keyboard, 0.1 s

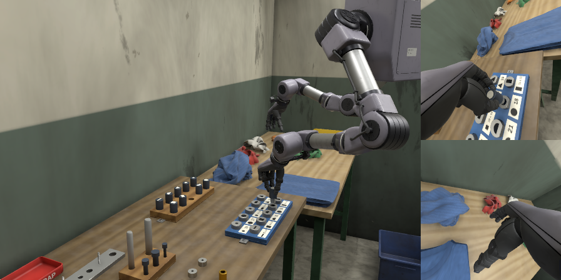R 322 379 1786, 8 99 -10, -37 12 92, 96, tips 15 -12 123, 26 105 124, 5 106 125, -16 106 122, -40 102 103. L 227 490 1242, 0 100 0, 32 0 -95, 20, tips 15 -28 124, 22 -64 125, 5 -63 126, -12 -43 56, -28 -40 51. Base. Camera 585, 0 24 97, 100 0 0

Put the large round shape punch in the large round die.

L> f3 j1 x14
